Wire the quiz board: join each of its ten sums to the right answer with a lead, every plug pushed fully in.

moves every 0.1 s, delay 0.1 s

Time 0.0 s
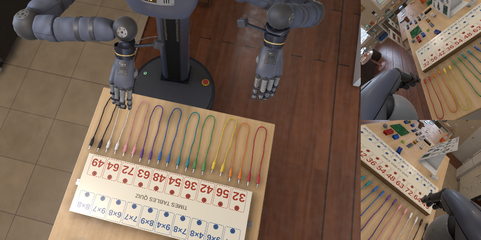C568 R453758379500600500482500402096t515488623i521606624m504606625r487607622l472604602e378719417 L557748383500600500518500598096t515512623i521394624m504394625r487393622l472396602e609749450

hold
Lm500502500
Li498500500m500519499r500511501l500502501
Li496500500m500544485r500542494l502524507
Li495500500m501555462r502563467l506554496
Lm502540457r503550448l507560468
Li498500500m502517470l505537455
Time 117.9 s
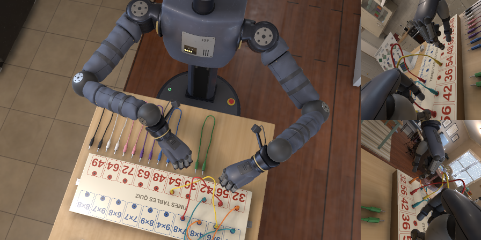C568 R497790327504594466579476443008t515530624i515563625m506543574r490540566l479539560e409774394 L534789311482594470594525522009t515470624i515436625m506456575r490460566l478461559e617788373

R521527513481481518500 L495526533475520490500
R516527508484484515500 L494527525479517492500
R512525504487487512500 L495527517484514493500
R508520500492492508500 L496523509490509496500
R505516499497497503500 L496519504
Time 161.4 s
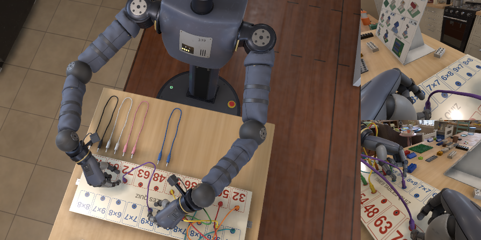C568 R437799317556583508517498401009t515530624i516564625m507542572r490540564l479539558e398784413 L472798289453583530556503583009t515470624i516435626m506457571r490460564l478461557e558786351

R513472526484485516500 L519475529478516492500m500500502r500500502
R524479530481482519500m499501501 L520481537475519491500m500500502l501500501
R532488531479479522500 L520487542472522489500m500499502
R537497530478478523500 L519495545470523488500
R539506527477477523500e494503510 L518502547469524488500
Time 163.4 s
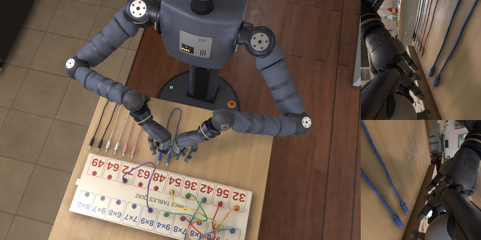C568 R473808340487573433597495476009t515530624i516564625m506543574r490540566l478539559e394792421 L495807335480574436597506476009t515470624i516436626m506456574r490460566l479461559e602797364

R501521503487501503500
R501520502487501503500
R501517502491501502500
R501512501495500501500
R500507500
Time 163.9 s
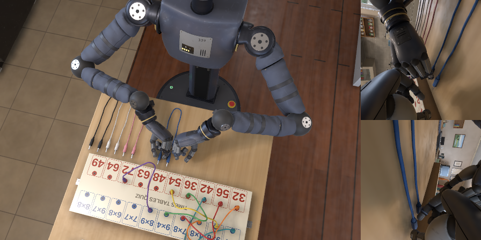C568 R474817341483558420597495475009t515530624i516564625m506543574r490540566l478539559e395802429 L495807335480574436597506476009t515470624i516436626m506456574r490460566l479461559e602797364

R500505500
hold
hold
Rt502505499i500496499
Rt503512497i501490497m500500497r500500497l501501498
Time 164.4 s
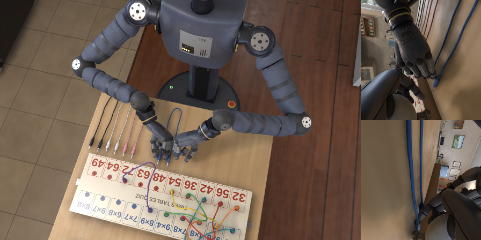C568 R474819341483557419597495475009t513530624i516564625m506543574r490540566l478539559e395804430 L495807335480574436597506476009t515470624i516436626m506456574r490460566l479461559e602797364

Rt504518495i503483495 L500500500
Rt503514496i502487496m500500497r500500497l501500497 Le504489497
Rt502503499i501495499m500500497r500500497l501500498 Le508477494
Rt501500500i500498499m500500497r500500497l500500498 Le509471493
Rt501499500i499500500m500500497r500500497l500500498 Le507472494
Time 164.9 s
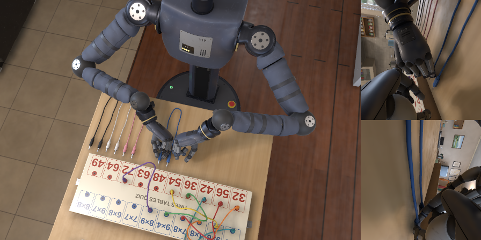C568 R474819341483557419597494475000t514536623i516559624m506543569r490540562l479540556e395804430 L495807335480574436597506477009t515470624i516436626m506456574r490460566l479461559e603792363

Rt501498501i500501501m500500497r500501498 Le506474495
Rt501498501i500502501m500501499l500501499 Le504473495
Ri500501500m500500501r500501501l500501501 Le503477496
Ri500501500m500500503r500501502l500500502
Rm500500503r500500503
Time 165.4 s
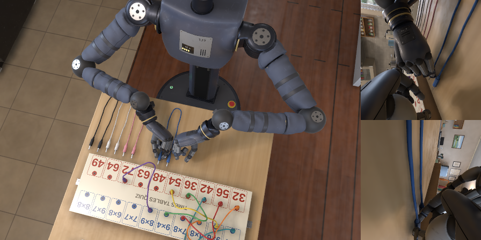C568 R474819341483557419597494475003t514535623i516560625m506544568r490541560l479540555e395804430 L495807335480574436597506477009t515470624i516436626m506456574r490460566l479461559e607778360

Rm500500503l500499502
Rt502497501i500502501r500500502
Rm500500502
Rt502502500i500498500l501500501
Rt502507498i501493498m500500499r499500499l501500500
Rt503512497i502489497m500500497r499500497l501501498
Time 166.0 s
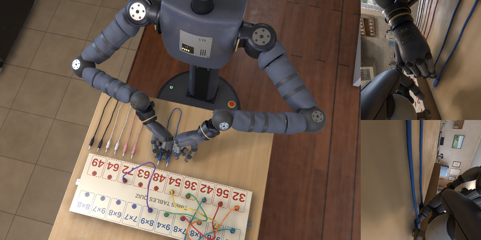C568 R474819341483557419597494475003t514534624i516561625m506544572r491541563l479539557e395804430 L495807335480574436597506476009t515470624i516436626m506456574r490460566l479461559e607777360

Ri502489496
R499500500m500500497r500500497l500500498
R496495500t502509497i502489496m500500497r500501497l500500498
R490490502t501507498i501491497m500500497l500500498 L496501501499500500500
R479487505t500504499i500495499m500500497r500501497l500501498 L486502504497500500500
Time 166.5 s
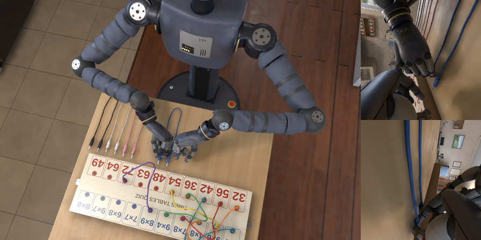C568 R473818341483557420597495475000t515537623i516558624m506544567r490541560l479540555e395803430 L495807335480574436597506476009t515470624i516436626m506456574r490460566l479461559e607777360

R471489508t500502499i500497499m500501498r500501498l500501498 L475505508496500501500
R469492508r500501499l500501499 L469510509496500501500
R475496506t501503499r500500501 L473512508496500501500
R488498503t501505499m500500501l501500501 L486507504
hold
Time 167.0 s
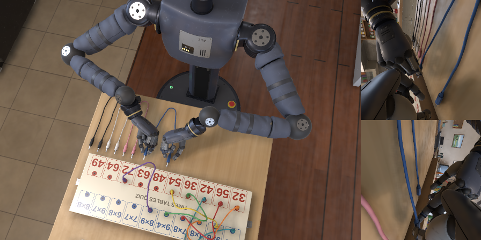C568 R460813344483557420597495475001t514535624i516559624m506545564r490542557l478541552e386794440 L483810338479570432597505476009t515470624i516436626m506456574r490460566l479461559e595784356

hold
hold
hold
R499500500
R499501500t500503499i501496499
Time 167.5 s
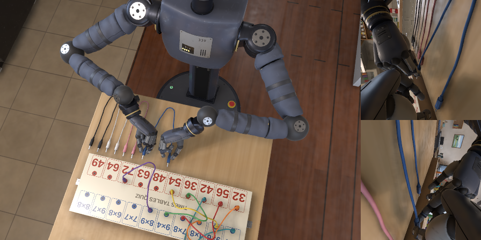C568 R459813344483557420597495475001t515536624i516559625m507545565r490542558l479541553e386794440 L482811338479569431597506476009t515470624i516436626m506456574r490460566l479461559e594785356

hold
hold
hold
L500506500496498500500
L500511500492496501500
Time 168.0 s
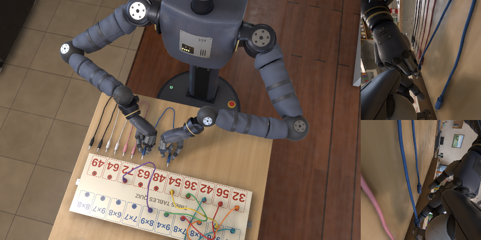C568 R459813344483557420597495475001t515536624i516559625m507545565r490542558l479541553e386794441 L482811338479569431597506476009t515470624i516436626m506456574r490460566l479461559e594785356

L500514501491495502500
L500513501491495502500
L500512501493496501500
L500510501
L500507501
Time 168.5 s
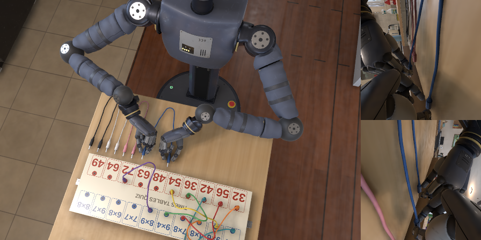C568 R459813344483557420597495475001t515536624i516559625m507545565r490542558l479541553e386794441 L482817338483558420598505483009t515470624i516436626m506456574r490460566l479461559e592794359

L500504500
L500503500
L500502500500500500500
Lt502500501
Li499501500
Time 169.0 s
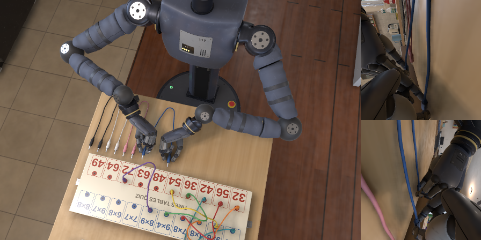C568 R459813344483557420597495475001t515536624i516559625m507545565r490542558l479541553e386794441 L482819338484557420599505483009t513470624i515436626m506456574r490460566l479461559e592796359

Lt502497501i500505500
L500502499t502495500i500506500
Lt502494500i501506500
Lt502493500i501507500
Rt499504499 Lt502494500i501507500
Lt502497499i501505499
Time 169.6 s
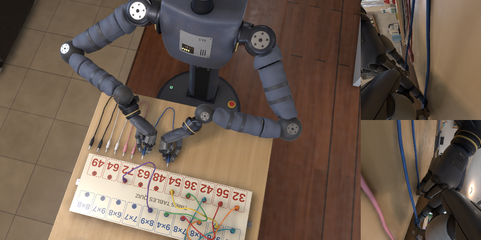C568 R459813344483557420597495475001t515536624i516559625m507545565r490542558l479541553e386794441 L482818338483557420598505483002t513466625i516441627m506456574r490460566l479461559e592796359

Lt502492497i501509496m500500499r500500499l500500499
Lt503487495i502513494m500500497r500500497l500500498
R500499500 Lt503484495i503515494l500500497
R500494499 L501497499t503486495i503515494m500500497r500500497
R500488499501501499500 L501492499502499500500t502487496m500500497r500500497l501499497
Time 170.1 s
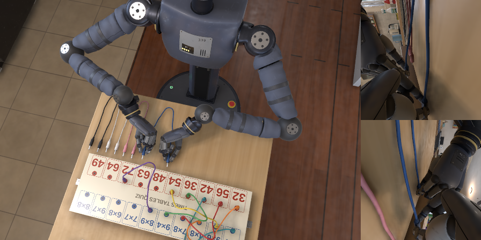C568 R459813344483557420597495475001t513536624i516559625m507545565r490542558l479541553e386794441 L482818338483557420598505483000t514464624i516442626m506456572r491460564l479461557e592796359

R500481497504504495500 L500485499506497503500t502489496i502513495m500500497e497490495
R498476494508508491500 L499479498511494505500t501493498i500509497m500500497r500500497l500499498
R496473489511511486500 L499474495516491506500t501494499i500507498m500500497r499500497l500500498
R496471484513513483500 L498472493520490507500t502493498m500500497r499499498l500499498
R493470478515516480500 L497471490523488509500l500499499
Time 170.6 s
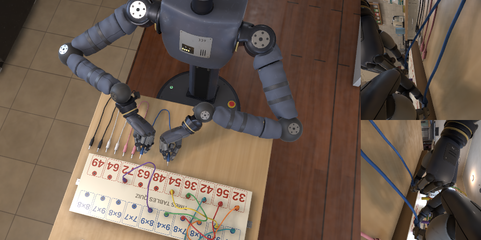C568 R458803342483568428592485464001t513536624i516559625m507545565r490542558l479541553e386790435 L482810337486568428599513493001t514465625i516443626m506456567r490460560l479460554e590791356

R491471473517518477500e509487474 L497469487526486510500r500498499
R488474468519519475500 L496469483529485511500
R486478464520520474500 L495470479530484512500
R484484460520520473500t502504499 L494473474531483512500
R483489458520521473500t502506499i500495499 L493477470531483512500
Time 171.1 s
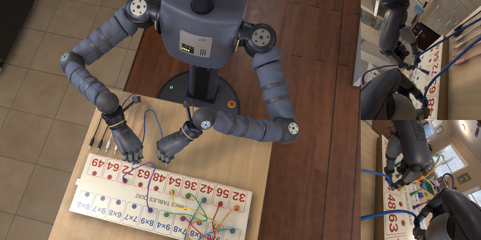C568 R453789327500591459563468429001t513536624i516559625m507545565r490542558l479541553e392784420 L480795331484593467592526530001t514465624i516443626m506456566r490458558l479459553e585784353

R482495459520521474500t502507498i500494498m500500499r500500499l500500499 L492484467530484512500
R481500460519520475500t502508498i501492498r500501498 L492491466529485511500
R480506462518518477500t502509497i501490497m500500498 L492500467527485510500
R480512466516517479500t502510497i502489497l500501499 L493509470524486510500
R482518472514515482500t502511496i502489496 L495517476521488509500t500492498i501508497
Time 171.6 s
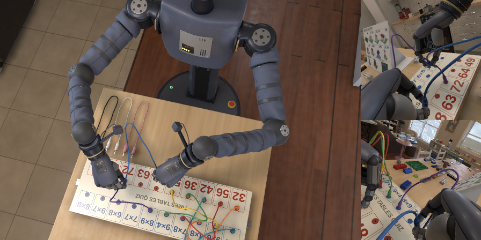C568 R445787307537592489517481403000t514537624i516558625m507545564r490543557l478541552e403780406 L475788315467593514572515568001t514465624i516443626m506456566r490458558l479459553e575783351

R484521477511513485500t502512496i502489496r500500499 L497522483517490507500t500493498
R487522484508510489500 L498522489512493505500
R489521491505506494500t502510497i501491497 L499520494508495503500i501507498
R492518496502503498500t502508498i501492498m500501499 L499516498
R495514499t501505499i500496499 L500512500
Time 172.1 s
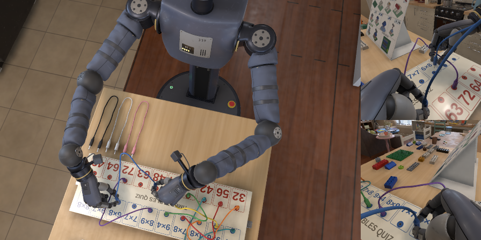C568 R438797296558581496494500400000t514536624i516558625m507545563r490543556l478542551e411780399 L473798307453581534559500581001t513465625i516443626m506456566r490458558l479459553e571790352

R497508500m500500501r500500501l501499501 L500506500
Ri501495499m500499502r500500502 L500502500500500500500
Rm500499503r500499502
R500500501
hold
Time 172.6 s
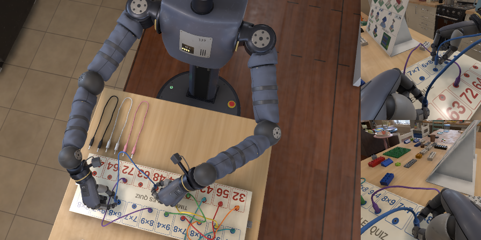C568 R436801295558581496493500400000t514536624i516559626m507544565r490542558l479541552e412782399 L472801307453581534559500581001t513465624i516443626m506456566r490458558l479459553e571792353

hold
hold
hold
R501499500
hold
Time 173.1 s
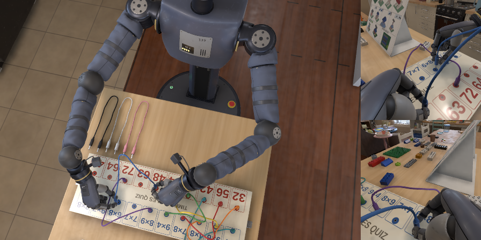C568 R436801296558581496493500400000t514536624i516559626m507544566r490542558l479541552e411782399 L472801307453581534559500581001t513465624i516443626m506456566r490458558l479459553e571792353

hold
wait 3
R501502500 L501503501
R501504500 L501506501
R501505500 L500506501
R500504500 L500504501
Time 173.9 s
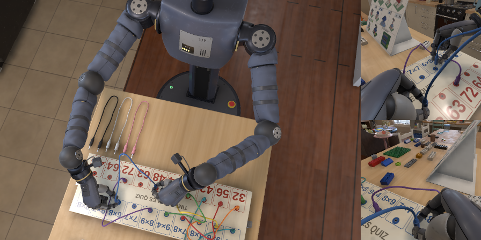C568 R436802296558581496493500400000t514536624i516559626m507544566r490542558l479541552e412782399 L473802307453581534559500581001t513465624i516443626m506456566r490458558l479459553e572792353

R500504501 L500503501
R500503501 L500503500
hold
hold
hold
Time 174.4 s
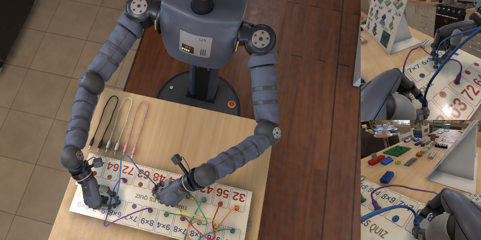C568 R437804296558581496493500400000t514536624i516559626m507544566r490542558l479541552e412783400 L473804307453581534559500581001t513465624i516443626m506456566r490458558l479459553e572793354

hold
hold
hold
R500501500t501508498i501492497l500500501 L499502500t502491498i501509497
R500503500m500500499
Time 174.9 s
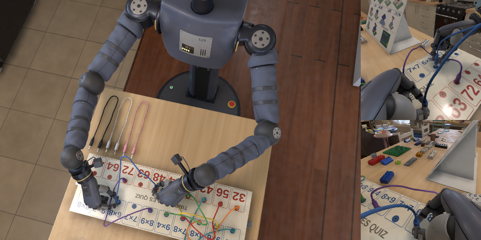C568 R437804296558581496493500400000t514536624i516559626m507544566r490542558l479541552e412783400 L473804307453581534559500581001t513465624i516443626m506456566r490458558l479459553e572793354

Rr500501499l500500499 L500503500t502490497i502510496m500499499r500499499l500500499
R500503500t501509497i501492497m500500498 L500503500t502488496i502512496m500499498r500499498
Rt501511497i501490497r499501498l500501499 Lt502486495i502514495e503498499
Rt501513496i502488496m500501499l500501499 L499503500t502485495i502515495
R499503500t501514495i502487495m500501499 Lt502483494i503517493m500500499l500499500
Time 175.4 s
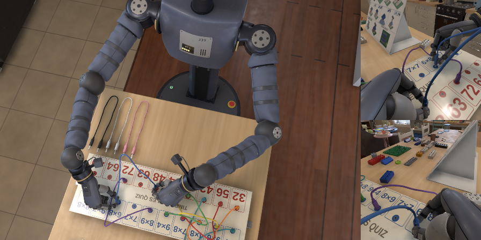C568 R437804296558581496493500400000t515536624i516558625m507544564r490543557l478542552e412784400 L472805307453581534559500581000t514464624i516443626m507455564r490457557l478459551e572793353

Rt502516494i503485494 L500503500t502482494i503519493
R500504500t502517494i503483494 L500504500
L500504499
R500504499 L500504499t503481493
R499505499 L500505499
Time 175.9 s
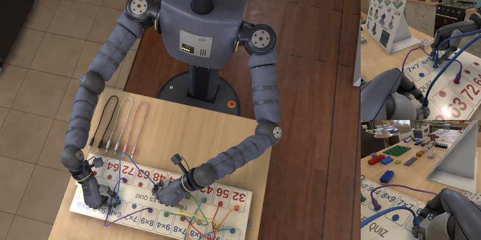C568 R437805296558581496493499400000t515537624i516557625m507545563r489543556l478542551e412784400 L472805307452581534559500581000t514464624i516444626m507455563r490457556l478458551e572793353

R500506499 L500506499
R500507500 L500507499
R500507499 L500509499
R499506500 L500506500
R500506500 L501506500
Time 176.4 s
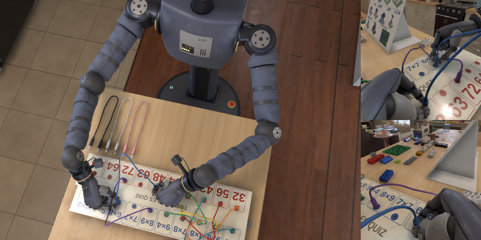C568 R436806296558581495493499400000t516537624i516557625m507545563r489543556l478542551e412785400 L472806307452581534559501581000t515464624i516444626m507455563r490457556l478458551e572794354

hold
hold
hold
hold
R500502500t501516494i502485494m500500501 L500502500t502483494i503517493
R500499500500500500500t500507497i500493497m500500503r500499504l500500502 L500499500500500500500t501492497i501508496m500500503r500500503l501502502
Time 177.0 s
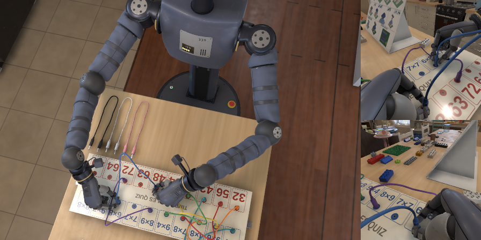C568 R436806296558581495493499400000t516537624i516557626m507545563r489543556l478542551e412785400 L472806307452581534559501581000t515464624i516443626m507455563r490457556l478458551e572794354

R501499500t500498499i500502499m500497507r501497505l501497505e497498501 L499499500500500500500t501501500i500498499m500503507r500503505l501503506
R502500500501500500500t500495500i499505500m499499509r500499505l501496506e499496500 L499498501t501505500i499494500m500501506r500502505l501502507
Rt500494501i499505501m499499507l501498506 L499498501i499494500l500501506
R501499500t500495501m500501504r500500502 Lt501504500m500500502r500500502l500501505
Rt500498500i500501500m500500502r500500502 Lt500501500m500500502r500500502
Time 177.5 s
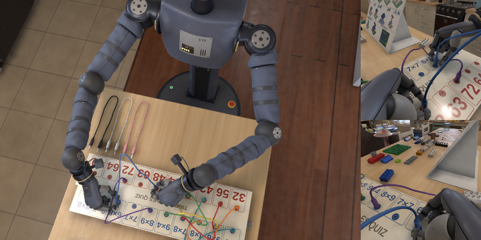C568 R437806296558581496493500400007t515531624i515563626m506543573r490541562l479538558e411784400 L472806307452581534559500581007t515469624i515438625m507456570r490459562l479461558e572793354

Rr500500502 Li500499500m500500502r500500502l500500503
Rt500501500r500500502 Li500501500m500500502r500500502
Rt500504500i500495500r500499502 Lt500496500i501504500m500500503r500500502l501500500
Rt500504500 Lt500495500i500505500l501500499
R499500500t500504500i500495500 Lt500495500i500505500l500500498
Rt500504500i501494500 Lt500495500i500505500l500500499
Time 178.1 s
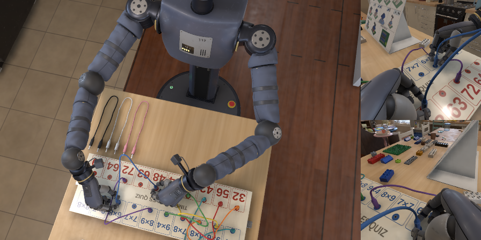C568 R437806296558581496493500400003t515534624i516560626m506543574r490540566l479539559e411784400 L472806307452581534559500581003t515467624i516440626m507456574r490460566l479461561e572793354

Rt500504499i501494498 Lt500499500i500502500
Rt501517494i503481493m500500498r500500498l500501498 Lt501487496i502514496m500500498r500500499l500500499
Rt503529488i505471486m500500497r500500497l501500497 Lt503475490i505525489m500500497r500500497l500500497
Rt504532486i507468484m500500497r500500497l501500497 Lt504467485i507532484m500500497l501500497
Ri506469484m500500497r500500497l501501498 Lm500500497r500500497l501499497
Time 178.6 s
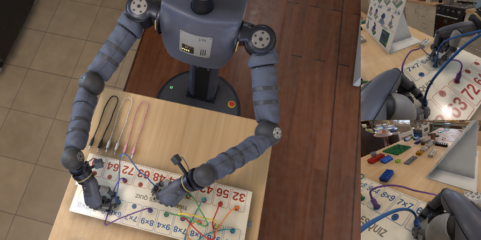C568 R437806296558581496493500400000t515536624i516556626m506544572r490540564l479539558e411784400 L472806307452581534559500581000t515464625i516443626m507456573r490460564l478461558e572793354

R500503500m500500497r500500497l501500498 L500503501m500500497r500500497l501499498
R500507500m500500497l500500498 L500507500m500500497l500500498
R500509501m500500497r500500497l500500498 L500510500i506531484m500500497r500500497l500500498
R500512500 L500512500501500499500
R500515500i506468483m500500497r500501497l500501498 L500515500m500500497r500499497l500499498
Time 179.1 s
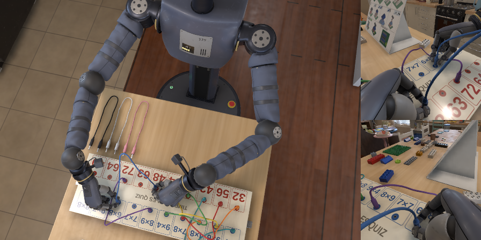C568 R437806296559581495493499400000t515537624i516556626m506544568r490540560l479540554e411784400 L472806307451581534559502581000t516463624i516443626m507456568r490460560l479460554e572794354

R500517500 L499517500
R500518500m500500497l500501498 L499518500m500500497l500499498
R500520500 L499516499r499499499
R500519500m500501498r500501499l500501499 L499515499
R500514500 L499514500m500499499r499499499
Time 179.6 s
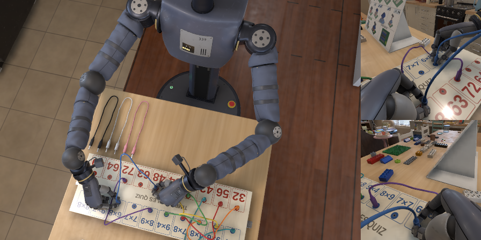C568 R437808296559581494493498400000t516537624i516556626m506544564r490541557l478541551e412785400 L472808307451580534559502581000t516463624i517443626m507456564r490459557l478459551e573795354

R501508499 L499507499
R501502499r499502499 L499501499
R501501500 L499500500
R501501500 L499501500
hold
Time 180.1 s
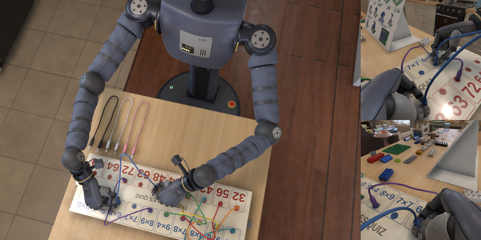C568 R437807296558581496493500400000t515536624i516556626m506545563r490543556l478542551e412785400 L472807307452581534559500581000t515463624i517443626m507455563r490458556l478458551e572794354

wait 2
Lr500499499
Rt503526489i505473487m500500501r500500501l500500501 Lt503473488i504527487m500500501r500500501l500500501
Rt501511496i502488495m500498504r500500503 Lt501488495i501512494m500501505r501502503
Rt500497499i499503499m500497507r500499506l501497505 Lt500503500i499497499m499501509r500501505l501502505
Rt500494500i499507499m500499506r500498508l501498505 Lt500507500i498493499m499501505r500501508l500502504
R500501500t500493500i499507499m500500504 Lt500507500i499493500m500500502l500501504
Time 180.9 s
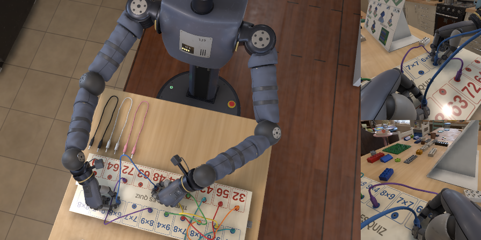C568 R437808296558581496493500400001t515535624i516559625m506542568r490542560l478540554e412785400 L472807307452581534559500581002t515466624i516441625m506456570r490459560l479460554e572794354

Ri499506500m500500502r500498503l500500502 Lm500500502r500501505l500501503
Rt500498500i500502500m500500502r500500502l500500502 Lt500501500i500498500r500500502l501500504
Rm500500502r500500501 Li500500501m500500502l501500505
R497495501m500500502r500500501l501500502 L504496499i500501500m500500502l501500505
R494488502m500501502 L511490498i500501500
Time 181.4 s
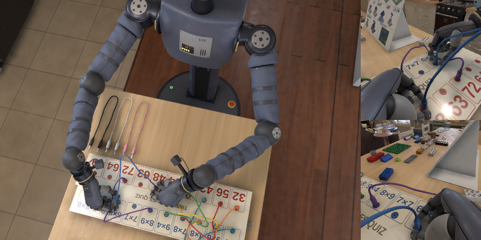C568 R437808296558581496493500400009t515530624i515565625m507543572r490541566l478539558e412785400 L472808307453581535559500581010t515471624i515435626m506456573r490460566l479460560e572794354

R491480505499499500500 L517482499499500500500l500501502
R488475509498498501500 L521476501498501500500
R485473516496495505500 L519470510494505498500l500501501
R484473523492490510500 L512465522488509496500l500500499
R482474531488485515500 L498468534482512494500l500499497
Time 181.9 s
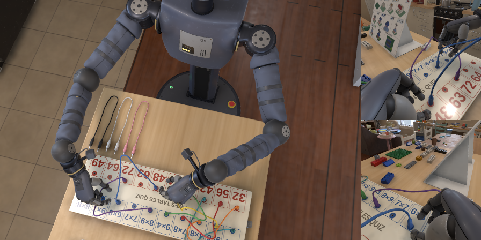C568 R430796301554584495499495400010t515530624i515565625m507543574r490540566l479539559e407781403 L481795309456584531563504578009t515470624i515436625m506456574r490460567l479462563e579790353

R482478538485481519500e470498530 L484476544477516492500
R482483544482478522500i500499501e469502535 L471486550474519490500l500500498
R483489549481475524500e470505541 L463494550471520490500
R484496552480473526500e473509545 L458502548470522489500
R485502553479472527500e475509550 L456508545469523489500
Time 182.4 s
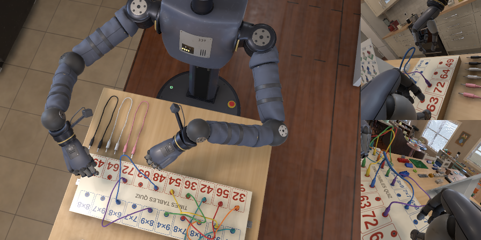C568 R420787323521596481544473414009t515530624i515564626m507544574r490540566l479539559e391782420 L469787333476597497586522546009t515470624i515436625m506456574r490460566l478461560e575784351

R487509551479473527500 L454514540469522490500
R488514549480474526500 L455519534469521490500e459491500
R489520544482475524500 L457522527471520490500e462492502
R491525538484477522500 L460524520475519491500e466496504
R494529529486481518500 L465526512479515493500e469500506
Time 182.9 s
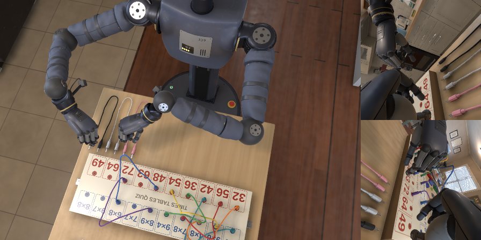C568 R412793348492585448588482457009t515530624i515564626m507544574r490540566l479539559e380786449 L446796350485586451599515496009t515470624i515436625m506456574r490460566l478461560e553778350

R496530521489485514500 L470525505483512495500
R497527512493490509500 L477521500489508497500
R499521505497495504500 L484517497495504499500
R500513502 L491511497
R500505500500500500500
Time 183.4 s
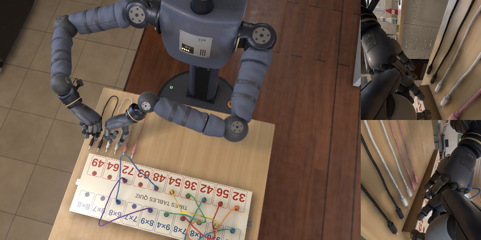C568 R410806356489574434597495477009t515530624i515564626m507544574r490540566l479539559e379786466 L432807351481574435597505477009t515470624i515436625m506456574r490460566l478461560e541779353

R500501500 L500500500
hold
hold
hold
L501509501495500501500
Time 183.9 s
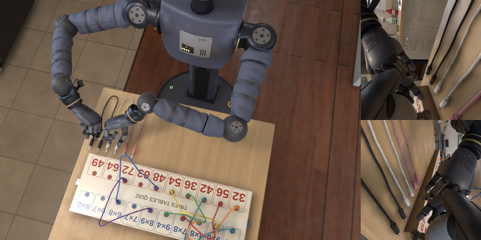C568 R410807356488574434597495477009t515530624i515564626m507544574r490540566l479539559e379786467 L432807351481574436597505477009t515470624i515436625m506456574r490460566l478461560e540780353

L501518502489500502500
L501522502486500503500
L500521502487500503500
L500517502491500503500
L500512501
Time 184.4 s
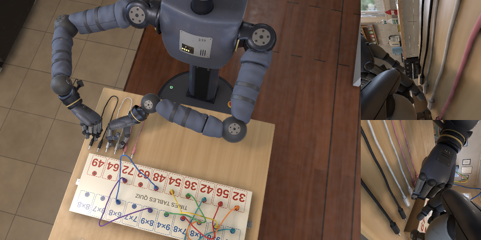C568 R410807356488574434597495477009t515530624i515564626m507544574r490540566l479539559e379786466 L432816351478559423597505476009t515470624i515436625m506456574r490460566l478461560e541787355

L501508500498500500500
L501504500
L500503500
hold
Lt503500500
